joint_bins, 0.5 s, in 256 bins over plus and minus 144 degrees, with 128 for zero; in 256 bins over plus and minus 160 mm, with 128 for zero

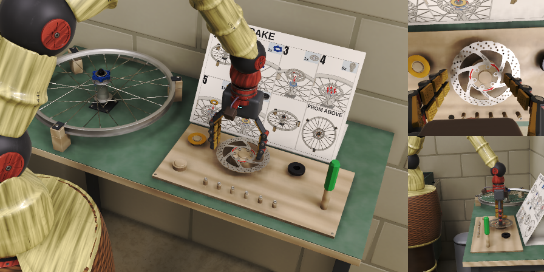R joints 42 31 30 83 1 36 -26, 483 -410 42, 0 1 -100, -30 -95 -1, 108. Torso joints 248. Base. Camera -619 -385 969, 78 4 -63, 9 -99 4

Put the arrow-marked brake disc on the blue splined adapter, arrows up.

128 129 128 128 128 127 128 208 128 128 128 128
